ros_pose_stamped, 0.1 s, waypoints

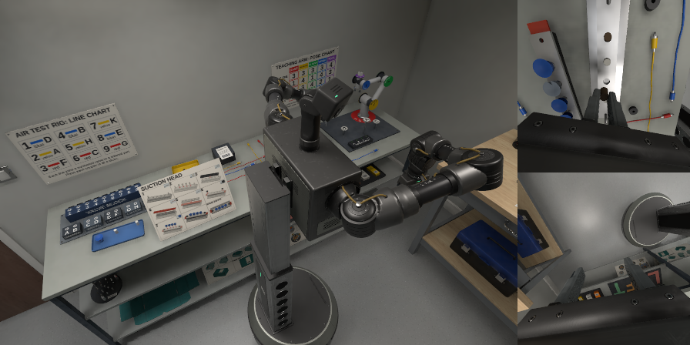R 493 -106 256, 0 0 -100, -100 10 0, 71. L 423 579 117, 0 0 -100, -35 -94 0, 15. Base. Camera -375 -651 1248, 25 68 -69, 91 -40 -7
right_pose: {position: {x: 0.4928, y: -0.1063, z: 0.2562}, orientation: {x: -0.672, y: 0.740, z: 0.001, w: 0.000}}
right_gripper: {position: 0.0711}
left_pose: {position: {x: 0.4231, y: 0.5791, z: 0.1169}, orientation: {x: -0.984, y: 0.176, z: -0.001, w: 0.000}}
left_gripper: {position: 0.0147}
base: {forward: 0.0000, left: 0.0000, turn_left: 0.000}

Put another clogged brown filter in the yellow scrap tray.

right_pose: {position: {x: 0.4930, y: -0.1060, z: 0.2562}, orientation: {x: -0.675, y: 0.738, z: -0.001, w: 0.001}}
left_pose: {position: {x: 0.4293, y: 0.6236, z: 0.1332}, orientation: {x: -0.985, y: 0.175, z: 0.001, w: 0.000}}
left_gripper: {position: 0.0117}
base: {forward: 0.0009, left: 0.0000, turn_left: -0.001}
